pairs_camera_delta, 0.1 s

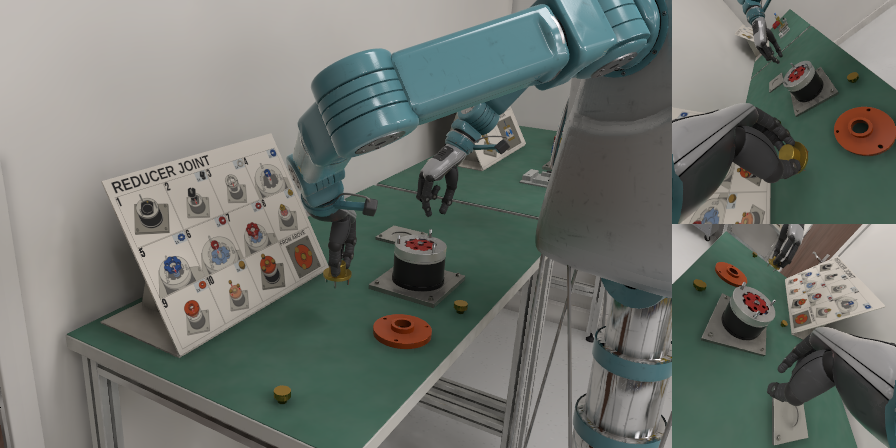R 215 -32 1460, -2 93 35, -88 15 -45, 10, tips 16 29 124, 15 65 126, 7 43 74. L 5 67 1139, -3 93 35, -25 34 -91, 20, tips 15 -27 124, 24 -62 125, 6 -64 125. Base. Camera 589, 3 -93 -36

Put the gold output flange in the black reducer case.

R: position x=+0 y=+0 z=+0 grip=+1 thumb thumb_x=+0 thumb_y=-1 thumb_z=+0 index index_x=+0 index_y=+1 index_z=-1 middle middle_x=+0 middle_y=+0 middle_z=+0 | L: position x=+37 y=-26 z=+33 rotation rx=+0.0 ry=-0.1 rz=-0.3 grip=-15 thumb thumb_x=+1 thumb_y=-15 thumb_z=-4 index index_x=-1 index_y=+7 index_z=-2 middle middle_x=+0 middle_y=+7 middle_z=-3
